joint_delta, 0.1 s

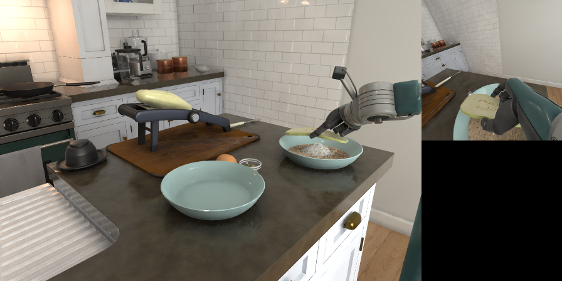R joints 81 106 -96 121 -155 54 -39, 453 -524 88, 71 7 -70, 14 -99 4, 33, tips 15 14 124, 15 80 125, 6 45 64, -10 42 57, -22 41 51. Torso joints 696. Camera 92 257 362, 67 -66 -35, -70 -71 -2

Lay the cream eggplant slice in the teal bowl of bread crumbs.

R494511495493494494508485t500508499i501492499m500500500r500500500l501499501
